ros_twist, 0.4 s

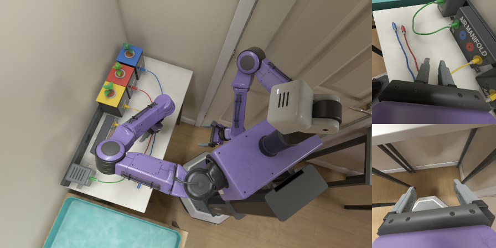R 264 27 818, 47 49 -74, 72 -69 0, 94. L 389 315 921, -13 70 -70, 98 19 0, 25. Base. Camera 70 362 1967, 24 -24 -94, -52 -85 8

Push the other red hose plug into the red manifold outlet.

right_twist: {linear: {x: 0.000, y: 0.000, z: 0.000}, angular: {x: 0.00, y: 0.00, z: 0.00}}
right_gripper: {position: 0.094}
left_twist: {linear: {x: -0.187, y: 0.126, z: -0.011}, angular: {x: 0.01, y: 0.01, z: 0.65}}
left_gripper: {position: 0.025}
cmd_vel: {linear: {x: 0.000, y: 0.000}, angular: {z: 0.000}}
